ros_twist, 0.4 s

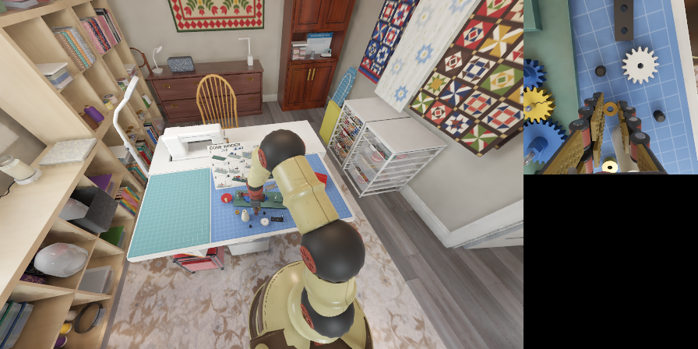R 534 62 59, 0 -1 -100, -94 33 -1, 17. Camera 51 172 988, 61 -18 -77, -28 -96 0

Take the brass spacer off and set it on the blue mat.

twist: {linear: {x: -0.027, y: 0.012, z: -0.064}, angular: {x: 0.01, y: -0.01, z: 0.00}}
gripper: {position: 0.010}
